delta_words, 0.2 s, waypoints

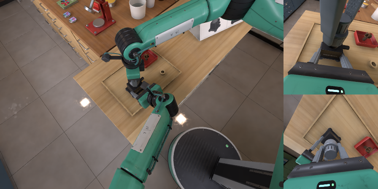R -48 505 293, -1 100 0, -12 0 99, 46. L -32 575 275, -54 58 60, 74 -1 67, 62. Base. Camera 615, -3 92 39, 100 3 0

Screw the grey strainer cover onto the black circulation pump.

R left 1 down 9 tipaway 0 close 13 L right 0 tipaway 0 close 13 B500500500
